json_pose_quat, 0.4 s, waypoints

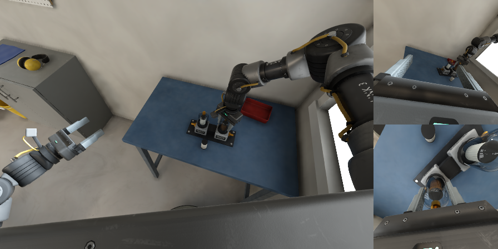R 535 -232 108, 0 0 -100, 82 57 0, 52. L 459 304 283, 71 -70 -7, -67 -70 24, 110. Camera 121 -5 756, 55 -5 -83, -9 -100 0
{"right": {"position": [0.535, -0.232, 0.108], "rotation": [0.001, 0.461, 0.887, 0.001], "gripper": 0.052}, "left": {"position": [0.459, 0.304, 0.283], "rotation": [0.334, 0.706, -0.191, 0.595], "gripper": 0.110}}

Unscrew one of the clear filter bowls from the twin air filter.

{"right": {"position": [0.537, -0.234, 0.108], "rotation": [0.001, 0.540, 0.842, 0.000], "gripper": 0.063}, "left": {"position": [0.459, 0.303, 0.283], "rotation": [0.334, 0.706, -0.191, 0.594]}}
